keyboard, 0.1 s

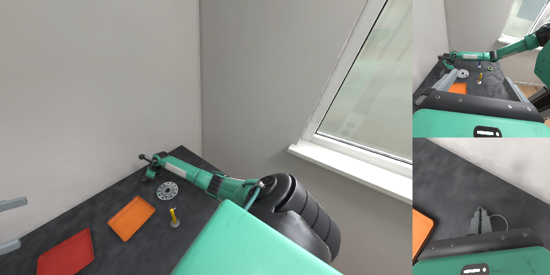R -381 714 571, -61 79 -2, -4 0 100, 4. L -409 322 142, 71 31 64, 68 -3 -73, 110. Camera 1536, 0 58 82, 100 0 0

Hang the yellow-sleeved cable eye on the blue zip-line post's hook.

R> d4 r15 s1 x1
